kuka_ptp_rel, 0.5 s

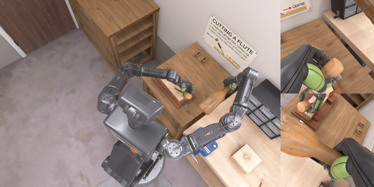R joints 98 33 -90 45 106 -94 -59, 585 -314 1093, -18 -36 -92, 26 88 -39, 0, tips 15 46 121, 21 48 125, 4 42 121, -12 47 122, -27 47 109. L joints 67 18 -75 94 61 -60 56, 473 -100 982, -28 -36 -89, -89 45 10, 32, tips 15 -21 124, 22 -69 125, 4 -68 125, -12 -64 122, -27 -65 109. Torso joints 479. Base. Camera -173 -203 2278, 33 26 -91, 59 -81 -2

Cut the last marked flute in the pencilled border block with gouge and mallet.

L: PTP_REL {A1 -0.10, A2 0.12, A3 0.02, A4 0.66, A5 -0.32, A6 -0.25, A7 0.53}
L: GRIP(17.1)
L: SET_ring({ring_x -0.6, ring_y 2.0, ring_z -0.5})
